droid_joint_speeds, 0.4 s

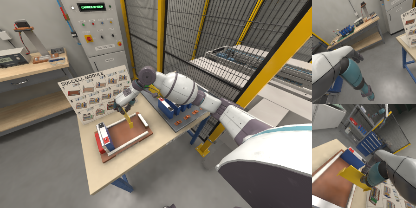R joints 61 44 -42 117 85 -69 -45, 602 -59 155, 22 19 -96, -8 98 17, 0, tips 21 48 153, 30 65 155, 6 68 154. L joints 61 119 -41 135 77 -53 57, 456 519 330, 1 0 -100, -94 -34 0, 119, tips 21 13 152, 30 -130 154, 6 -130 154. Torso joints 507. Base. Head -28 46. Camera 168 -38 618, 61 -33 -72, -47 -88 0

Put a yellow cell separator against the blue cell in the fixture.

[-0.10, -0.13, -0.13, 0.20, -0.28, 0.10, 0.28, 1.00, 0.000, 0.000, 0.000, 0.000, 0.000, 0.000, 0.000, 0.000, 0.000, 0.00, 0.00, 0.00, 0.00, 0.00, 0.00, 0.00, 0.00, 0.000, 0.000, 0.000, 0.000, 0.000, 0.000, 0.000, 0.000, 0.000, 0.000, 0.000, 0.000, 0.000, 0.00, 0.00]
